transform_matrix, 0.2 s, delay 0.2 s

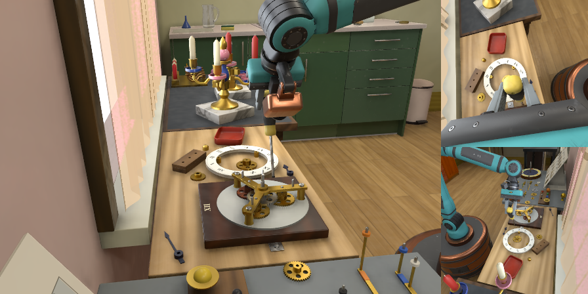R 654 82 176, 19 -52 -83, -93 -36 1, 32. Camera 548 897 417, 24 -89 -39, -97 -25 -3
matrix: 0.300 -0.934 0.194 0.654 -0.777 -0.357 -0.518 0.082 0.553 0.005 -0.833 0.176; gripper: 0.032

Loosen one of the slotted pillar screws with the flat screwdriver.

matrix: 0.346 -0.934 0.091 0.641 -0.903 -0.358 -0.236 0.118 0.253 0.000 -0.967 0.187; gripper: 0.030
